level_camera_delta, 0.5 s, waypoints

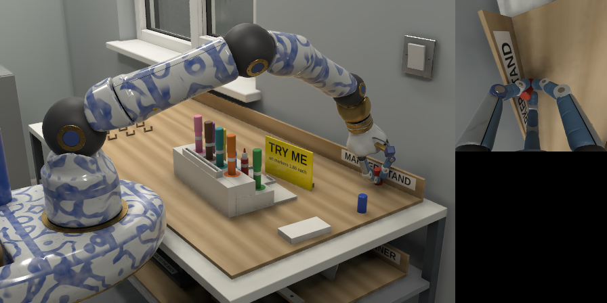R 352 573 1278, 37 91 20, -93 35 14, 11, tips 0 -11 148, 8 5 147, -15 13 147. Base. Camera 612, -1 37 93, 100 2 0

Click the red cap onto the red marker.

R498495500500500500489t500510496i500500500m509489494 B500500500
